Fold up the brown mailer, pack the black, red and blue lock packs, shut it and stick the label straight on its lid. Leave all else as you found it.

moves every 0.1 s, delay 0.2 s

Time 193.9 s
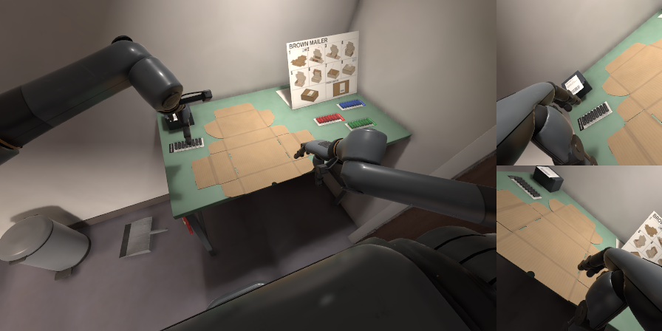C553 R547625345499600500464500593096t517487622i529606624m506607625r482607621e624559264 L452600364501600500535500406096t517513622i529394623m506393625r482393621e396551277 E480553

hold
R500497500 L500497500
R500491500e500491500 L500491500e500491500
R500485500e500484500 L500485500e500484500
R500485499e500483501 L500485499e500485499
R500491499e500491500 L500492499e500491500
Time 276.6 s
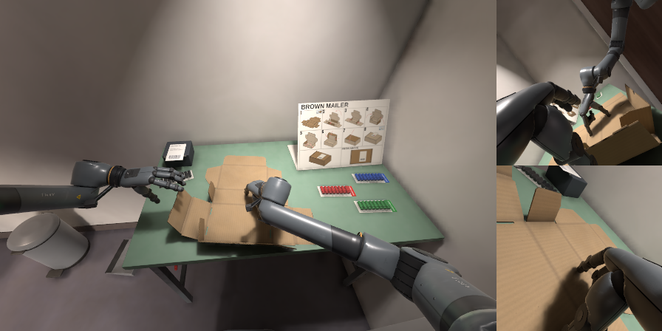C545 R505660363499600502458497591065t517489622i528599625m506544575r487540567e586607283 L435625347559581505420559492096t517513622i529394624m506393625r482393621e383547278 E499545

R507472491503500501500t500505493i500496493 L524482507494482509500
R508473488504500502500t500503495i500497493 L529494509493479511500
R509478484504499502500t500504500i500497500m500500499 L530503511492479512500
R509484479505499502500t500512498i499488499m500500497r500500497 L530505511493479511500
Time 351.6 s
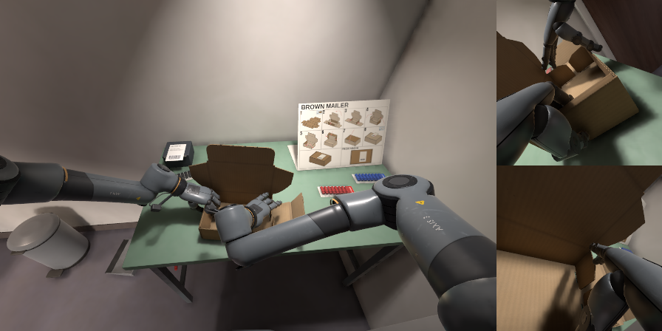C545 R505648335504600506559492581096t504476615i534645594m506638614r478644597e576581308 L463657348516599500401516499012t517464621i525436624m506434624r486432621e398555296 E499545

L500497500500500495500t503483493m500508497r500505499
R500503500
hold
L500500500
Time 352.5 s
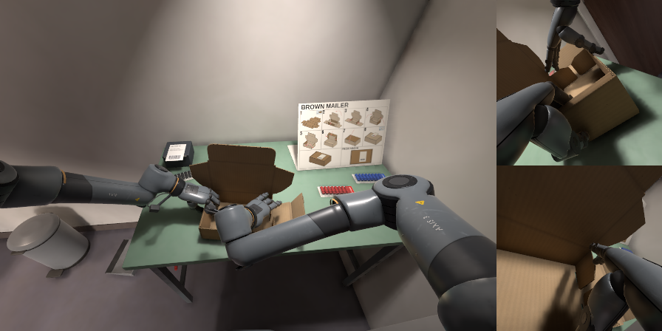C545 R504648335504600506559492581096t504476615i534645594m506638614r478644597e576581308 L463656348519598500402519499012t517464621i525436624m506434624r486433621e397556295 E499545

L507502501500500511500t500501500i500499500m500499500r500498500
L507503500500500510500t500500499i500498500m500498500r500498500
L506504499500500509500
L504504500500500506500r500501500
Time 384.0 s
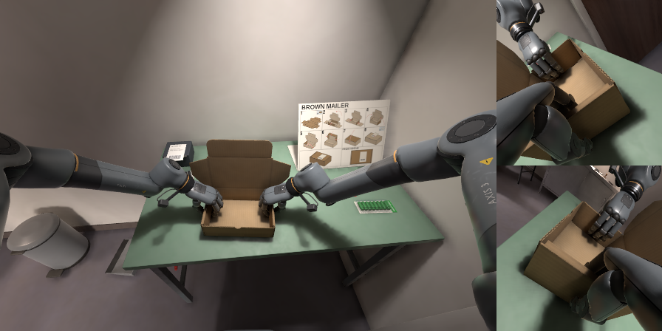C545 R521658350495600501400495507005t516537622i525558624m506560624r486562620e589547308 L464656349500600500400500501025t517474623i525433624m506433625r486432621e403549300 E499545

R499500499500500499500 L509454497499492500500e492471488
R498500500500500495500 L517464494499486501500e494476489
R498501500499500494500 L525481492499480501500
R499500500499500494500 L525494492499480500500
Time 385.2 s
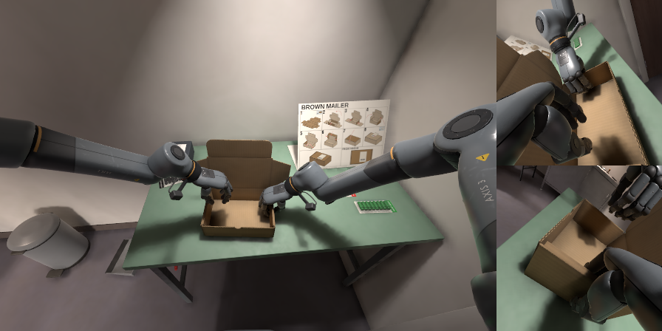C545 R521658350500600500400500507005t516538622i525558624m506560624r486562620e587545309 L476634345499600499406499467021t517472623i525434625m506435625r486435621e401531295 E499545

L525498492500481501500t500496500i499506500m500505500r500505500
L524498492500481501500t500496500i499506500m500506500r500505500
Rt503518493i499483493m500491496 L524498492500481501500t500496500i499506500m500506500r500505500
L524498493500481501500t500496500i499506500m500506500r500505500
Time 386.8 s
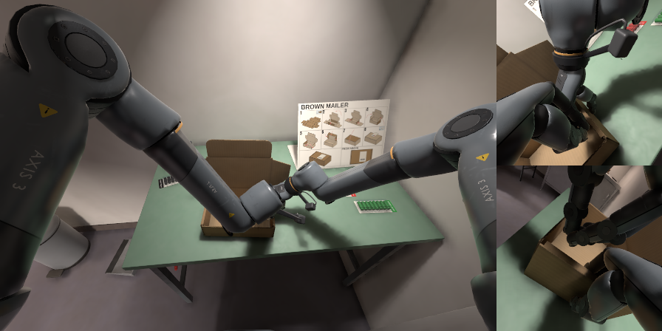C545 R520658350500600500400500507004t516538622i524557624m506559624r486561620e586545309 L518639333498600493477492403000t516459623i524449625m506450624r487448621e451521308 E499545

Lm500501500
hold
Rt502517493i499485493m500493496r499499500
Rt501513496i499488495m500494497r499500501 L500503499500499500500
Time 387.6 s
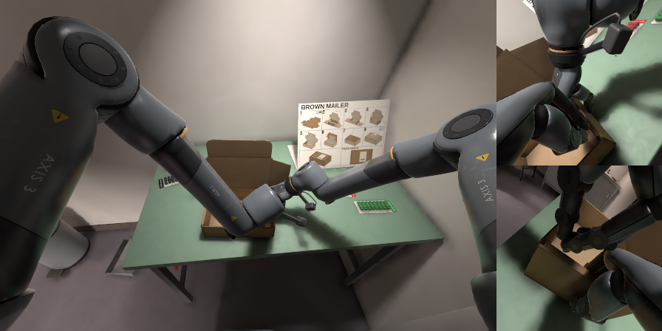C545 R521658350500600500400500507005t516537622i524558624m506559624r486562621e587545309 L518641333498600493478493403000t516460623i524448624m506450624r487448621e453523309 E499545

R500502500t501507498 L500511498
L499514497i500499501
R500503500 L499516497
L498518496m500499500e505511503
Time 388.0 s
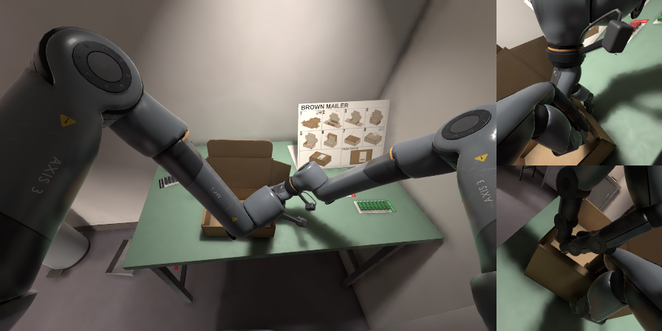C545 R521658350500600500400500507005t516536622i524557624m506559623r486561620e587546310 L519642334499600494479494402000t516462623i524452623m506451624r487448621e453525310 E499545

R499503500 L498519496t501496499i500496501e506511503
L498519496e506511503
Ri500493498 L498520495t501496499i500495502
hold
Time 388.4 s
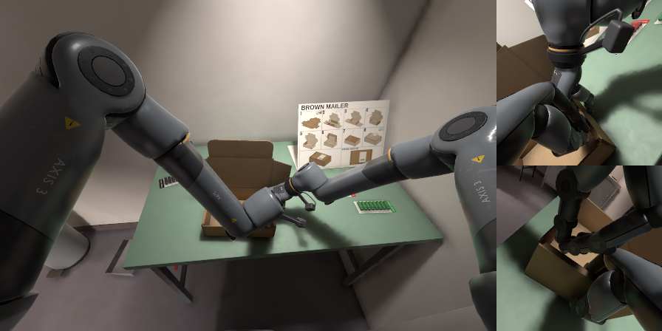C545 R521659351500600500400500508005t516536622i524557624m506559623r486561620e587547310 L519643335500600495479495402000t515463623i523454622m506452624r487448621e453526311 E499545

L498519495
Lt501496499
Lt501496499i501494503
hold
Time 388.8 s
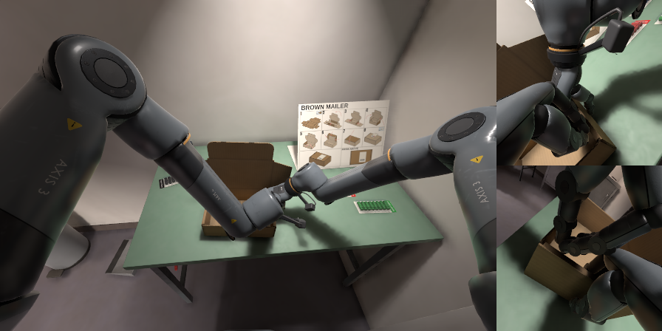C545 R521659351500600499400500508005t516536622i524557624m506559623r486561620e587547310 L519643335500600496479496402000t515463623i523454622m506452623r487448621e453527311 E499545

Lt501497499
Rt501506499i500494498m500497499 Li501493503
Rt500502499i500498499m500499499 L498511495
Rt500500499i500501500m500501500 L498499495t500496499
Rt500499500r500502500 L495483496t500497499e496480493
Rt500499500i500502500m500502500r500503500 L490466498500502501500e488467487
Rt500498500i500502500m500503500r500503500 L475467499501504500500t501491497i500504498m500502499e473469487
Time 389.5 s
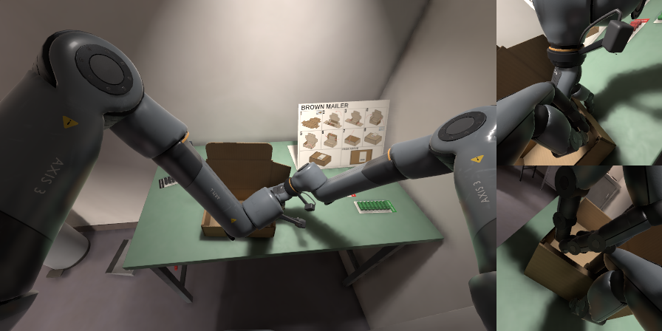C545 R521659350500600499400500507007t515535622i524557624m506559623r486561620e586546310 L518642333499600494479494402000t515463623i524450624m506451624r487448621e453525310 E499545

Rt500496500i501505500m500505500r500505500 L458482498501506500500t502481492i499511495m500505497e454485491
Rt501492501i501510500m500507501r499507501 L450493499500507500500t503476488i499514493m500507496e435504494
Rm500506501r500504501 L448498499500507500500t502485493i499508496m500505497e425518491
Rt501495501r500502500 L448499499500506499500t501495498i500503499m500502499e423523482
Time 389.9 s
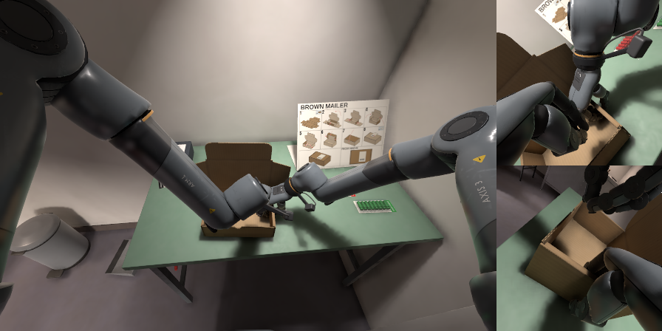C545 R520659350500600500400500507013t515533622i525561624m506563623r486565620e586546310 L507631333499600495473495404000t515458622i524450624m506450624r487448621e440515305 E499545

Rt501497500 L449499498501506499500t500503501i500499501m500500501e427524472
L450499498501507500500t500504501i500498501m500499501e433523463
L450498498501507500500e440521455
L450498499501507500500e448518449
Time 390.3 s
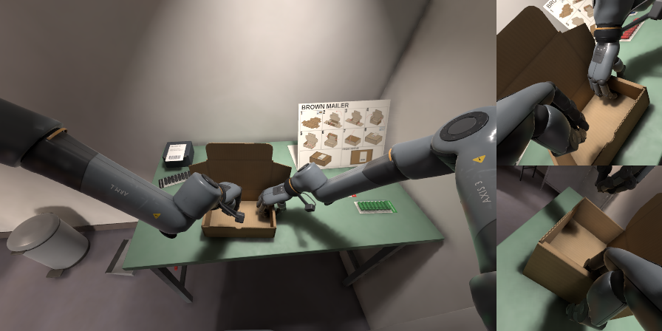C545 R521659350500600500400500507027t517526623i526569624m506569624r485569621e587546309 L485630332499600496464496407000t515458621i524449624m506449624r487448621e407523296 E499545

L449499499501507500500t500498499i500502499m500501499e458515446
L449499499501507499500t502486495i499509496m500505497e467511445
L450498499501506499500t503477490i499515494m500508496e476508447
L450498499501506500500t502481492i499511495m500506497e483505451
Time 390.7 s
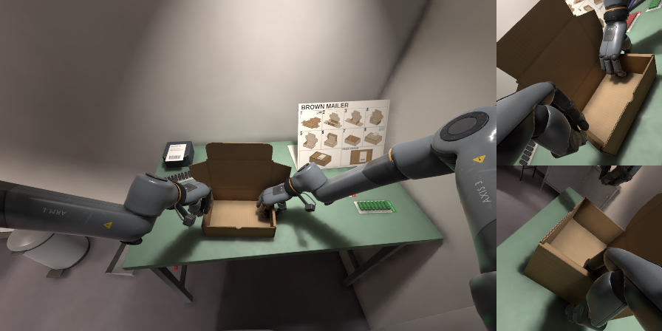C545 R521659350500600500400500507028t517524623i526569624m506569624r485569620e587546309 L463628332499600498454498411000t515461622i524448624m506449625r487448621e385531275 E499545

L451498499501507500500t501490496i499506497m500504498e489502456
L467498500t501499499i500501499m500501499e495500473
L488499501t500504501i500498501m500499500
hold
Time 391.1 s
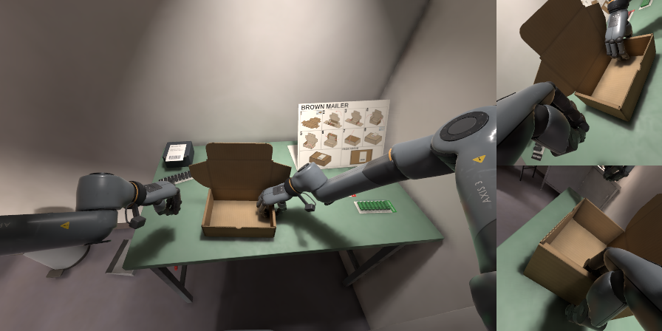C545 R520659350500600500400500507028t517524623i526569624m506569624r485569620e587546309 L441628331500600500445500416000t514457621i524450624m506449624r487448621e376534253 E499545

hold
Li500501500m500501500
L500500499t501493498i500506498m500503499
Lt502482493i499512495m500507497
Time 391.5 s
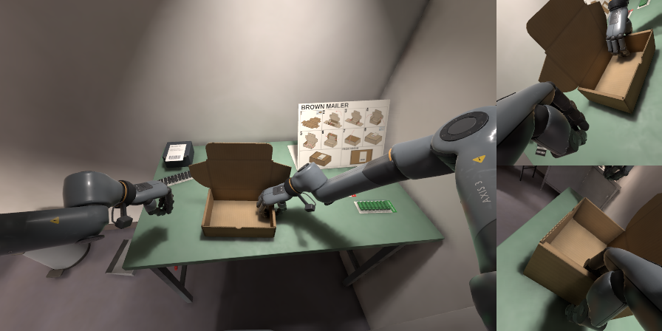C545 R520659350500600500400500507028t517524623i526569624m506569624r485569620e587546309 L437627331500600500445500417000t515460621i524448625m506448625r487448621e376534250 E499545

L499501499t503477489i499514493m500508496
Lt502486494i499509496m500505497
Lt501495498i500503499m500503499
Lt500504501i500498501m500501500
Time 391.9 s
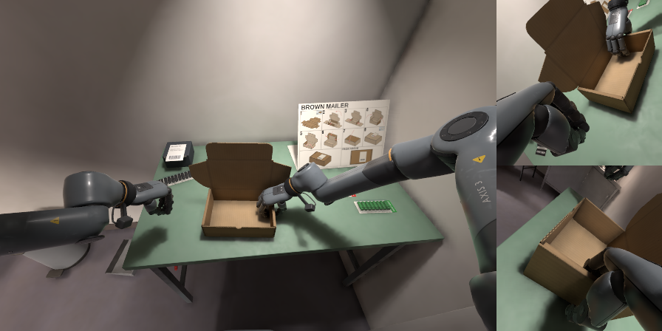C545 R520659350500600500400500507028t517524623i526569624m506569624r485569620e587546309 L437628331500600500445500417000t514457621i524451624m506449625r487448621e376534250 E499545

Lt500504501m500501500
R500492500t500495500i500505500m500506500r500505501 Li500499500m500500499
R500473500t500489500i501510500m500511500r499511501
R501457500t500484500i501515500m500516500r499515500
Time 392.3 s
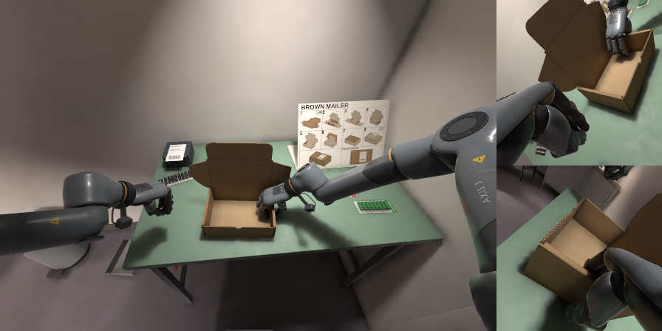C545 R520659350500600500400500507028t517524623i526570624m506569624r485569620e587546309 L437628331500600500445500417000t514460621i524449625m506449625r487448621e376534250 E499545

R502451499500501500500t500485500i501515500m500515500r499515500 Lm500501500
R507454497500504500500t500490500e512466483 Lt500493498i500505498m500503499
R518462493499511500500e526476475 Lt502482492i499512495m500507497
R529473489499517500500i500501500e535484468 Lt503477489i499514493m500508496
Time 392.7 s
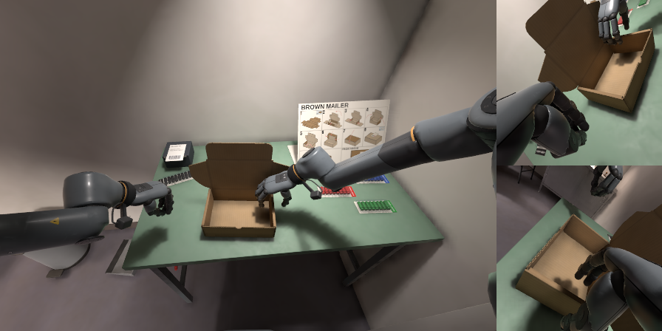C545 R521641349500600500400500509062t517508623i527587625m506587624r484587621e588533306 L437628331500600500445500417000t514460621i524449624m506448625r487448621e376534250 E499545

R537485486500521500500e537491464 Lt502486494i499508496m500506497
R539492484500523500500e531492464 Lt501495499i500503499m500503499
R536494485499522500500e530497463 Lt501504501i500498501m500501500
R534494485499522500500e528502462 Lt501504501i500498501m500501500
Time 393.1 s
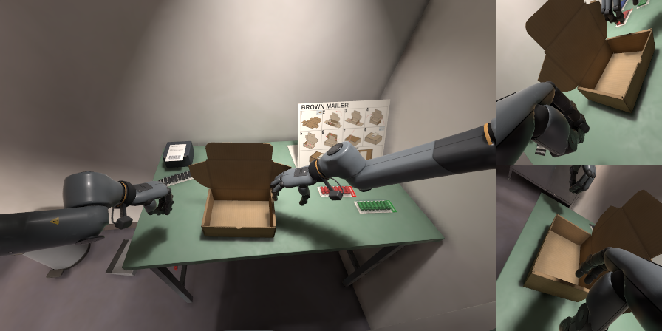C545 R534630344500600501406500535068t517505623i527589624m506589624r484589621e602525293 L437628331500600500445500417000t513457620i524452623m506449625r487448621e376534250 E499545

R536495485499522500500e525504460 Lm500501500
R537495485499522500500e522505459
R538495485499522499500e520506456
R536495487499521499500e516508458 Lt500495499i500504499m500502499
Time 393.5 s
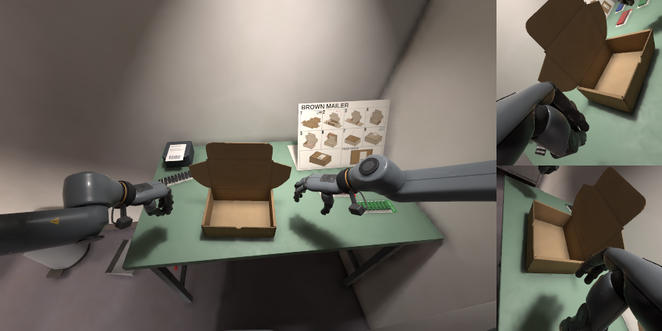C545 R550628338499600500424499564068t517505623i527589625m506589624r484589621e615525275 L437628331500600500445500417000t514461621i524449624m506449625r487448621e376534250 E499545

R522498493499513499500 Lt501484494i499510496m500505497
R507500498 Lt502483493i499510495m500506496
R500501501499500499500 Lt501492497i500505498m500503498
Lt501502500i500499500m500501499
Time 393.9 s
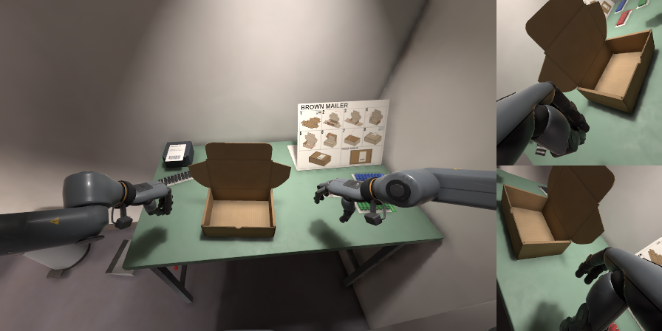C545 R561626334499600501441499581068t517505623i527589625m506589624r484589621e622529259 L437627331500600500445500417000t513458621i524451624m506449625r487448621e376534251 E499545

Lt501504501i500498501m500501500
L499500503500498500500t500504501i500498501m500499500
L492502516502490500500t500512503i501489503m500491502r499490501
L485505530504483500500t498526503i502476503m500474502r498476502
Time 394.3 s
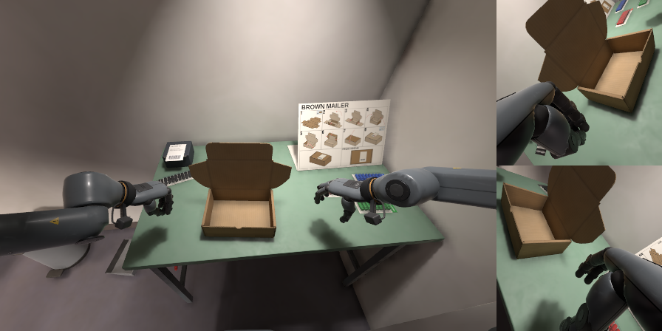C545 R562626334500600500441500581068t517505623i527589625m506589624r484589621e622528259 L437628331500600500445500417000t514460621i524450624m506448625r487448621e376534250 E499545

L483506537505479500500t500533501i503469501m500471501r498473500
L483506538505478499500t501525499i502475498m500474498r498475499
L483505537506478499500t502513499i501485498m500487498
L483505537506478500500t502504500m500494499
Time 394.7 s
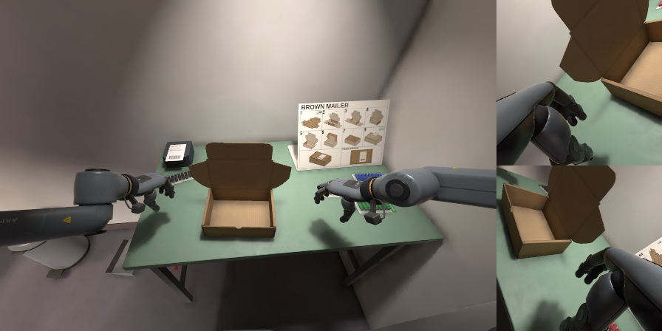C545 R562626334500600500441500581068t517505623i527589625m506589624r484589621e622528259 L431630344499600505468505405049t513488624i526422627m506422627r485423622e377536256 E499545

L484505537505478500500i500497499
L484506537505478500500t501499500i500499499
R500500500 L483508538505478500500t501499500m500500499e511512529
L483510538506478500500e513513530
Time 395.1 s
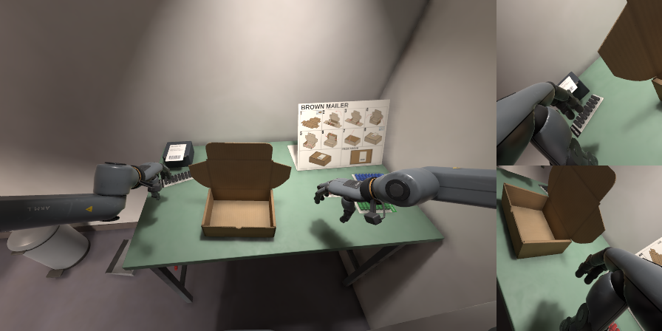C545 R562626334500600500441500581068t517505623i527589625m506589624r484589621e622528259 L424632361498599512501512401067t515496623i527413625m506413625r484413622e378541266 E499545

L483512537506478500500
L485512533505480500500t501499500
L492508520503489500500
L497502506501496501500
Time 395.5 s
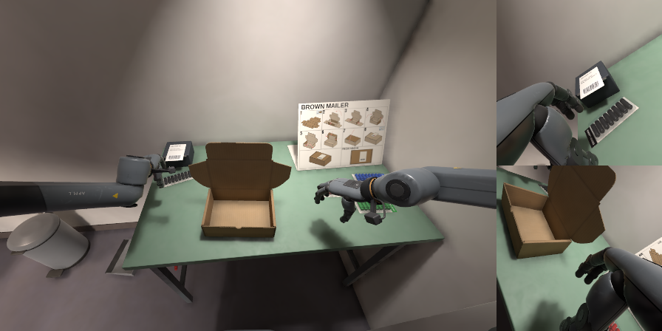C545 R562626334500600500441500581068t517505623i527589625m506589624r484589621e622528259 L416637377493598518533519408066t516495623i527412625m506413624r484413621e383547279 E499545

L499499500
L500499499
L500503501
L501514506502500501500
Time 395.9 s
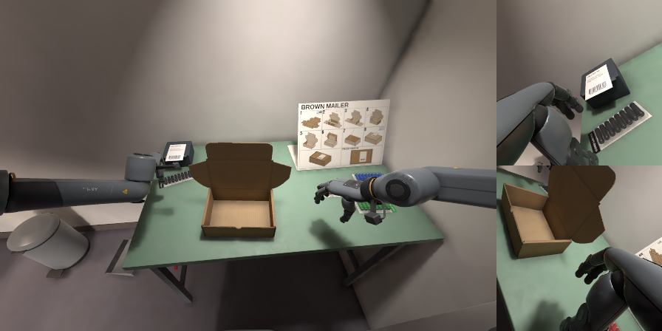C545 R562626334500600500441500581068t517505623i527589625m506589624r484589621e622528259 L415638381492598519539521410065t517494623i527412625m506413624r484413621e386550283 E499545

L502525511504500501500
L500530513504500502500e511521512
L497530512504500502500e512521512
L496526510
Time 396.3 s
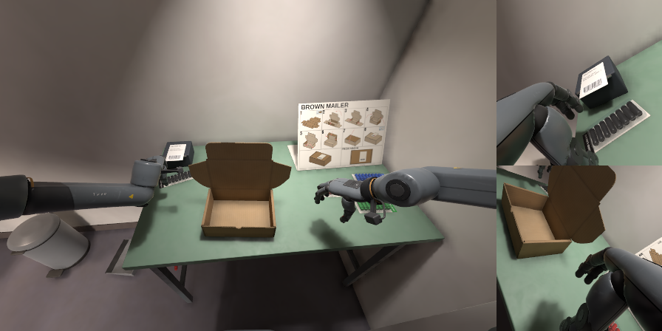C545 R562626334500600500441500581068t517505623i527589625m506589624r484589621e622528259 L415646384490597522539524411065t517494623i527412625m506413624r484413621e388555285 E499545

L496521508
L497514506
L497511505498500499500
L497508507493500497500
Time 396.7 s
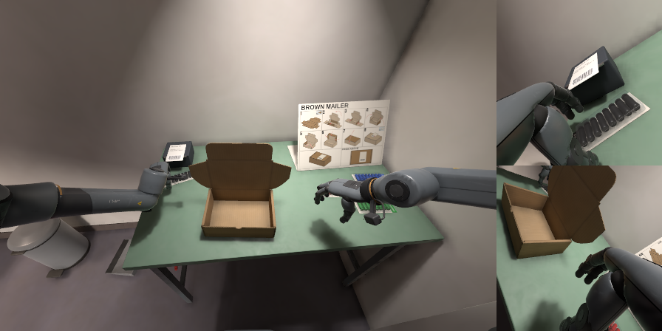C545 R562627334500600500441500581068t517505623i527589625m506589624r484589621e622528259 L413657388489596525539527412065t517494623i527412625m506413624r484413621e393564290 E499545

L497506507489500495500
L497506506487500494500
L498505504487500495500
L499503502492500497500
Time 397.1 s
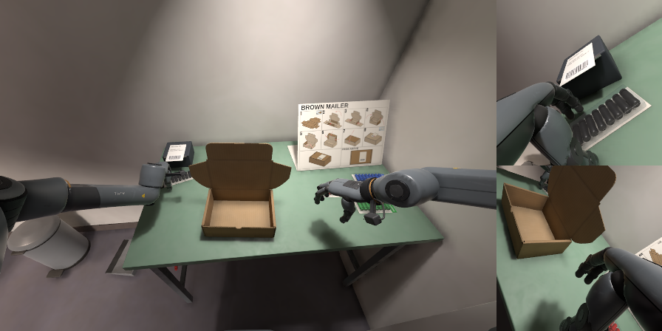C545 R562627334500600500441500581068t517505623i527589625m506589624r484589621e622528259 L412660391495599513540514409065t517494623i527412625m506413624r484413621e395565293 E499545

L500501501
hold
hold
hold
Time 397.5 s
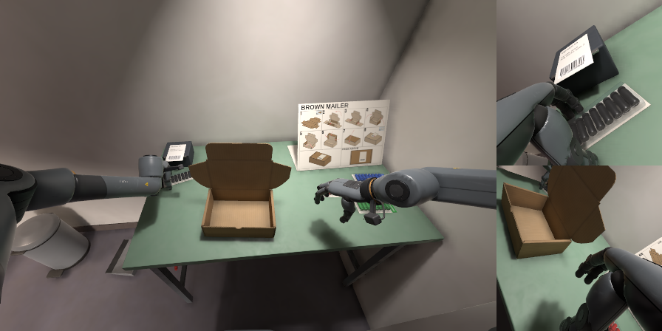C545 R562627334500600500441500581068t517505623i527589625m506589624r484589621e622528259 L412662391499600503540503408065t517494623i527412625m506413624r484413621e399563296 E499545

hold
L500500501
hold
L500500501
hold
Lt500500501
Lt500498501i500501500
Lt500495500i499505500m500505500r500504499
